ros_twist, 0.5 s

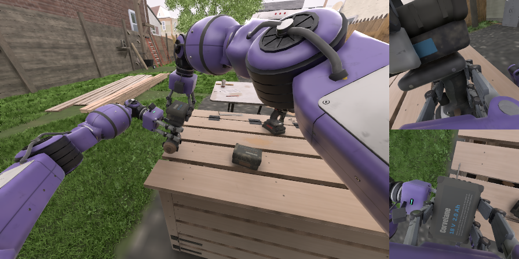R 723 198 1072, 11 22 -97, 2 -98 -22, 81. L 699 198 981, -7 -93 -35, -99 11 -8, 37. Camera 212 19 1307, 83 18 -52, 21 -98 0

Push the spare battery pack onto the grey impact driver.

right_twist: {linear: {x: -0.001, y: 0.011, z: -0.049}, angular: {x: 0.00, y: 0.00, z: 0.00}}
right_gripper: {position: 0.071}
left_twist: {linear: {x: 0.000, y: 0.000, z: 0.000}, angular: {x: 0.00, y: 0.00, z: 0.00}}
left_gripper: {position: 0.027}
